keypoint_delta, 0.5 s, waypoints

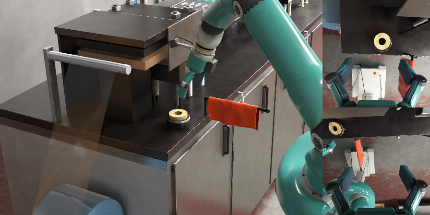R 204 482 1655, 0 100 0, 51 0 86, 96. L 60 643 1473, -30 94 17, 50 0 86, 96. Camera 783, -2 43 90, 100 4 0

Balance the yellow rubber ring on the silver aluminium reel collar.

done
